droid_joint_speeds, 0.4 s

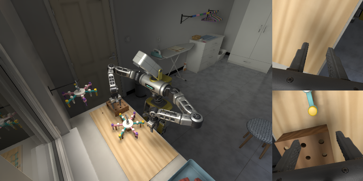R joints 117 57 -125 124 -84 72 158, 360 -231 181, 0 0 -100, 99 -12 0, 70. L joints 86 67 -90 135 86 -88 161, 310 229 181, 0 0 -100, -100 -6 0, 36. Torso joints 454. Base. Camera 855 687 1113, -52 -62 -59, -74 67 -6

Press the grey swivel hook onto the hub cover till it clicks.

done
